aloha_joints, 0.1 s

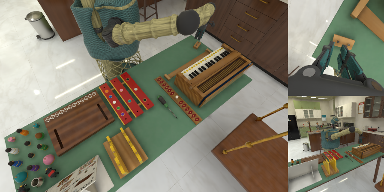R joints 116 13 65 97 115 70 97, 695 125 80, 0 0 -100, -39 -92 0, 22. Torso joints 456. Base. Camera 481 -998 890, -12 47 -87, 97 23 -1
[2.031, 0.226, 1.137, 1.694, 2.004, 1.224, 1.695, 0.19, 0.456, 0.000, 0.000, 0.000]

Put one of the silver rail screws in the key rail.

[2.002, 0.225, 1.127, 1.702, 1.972, 1.204, 1.709, 0.19, 0.456, 0.000, 0.000, 0.000]
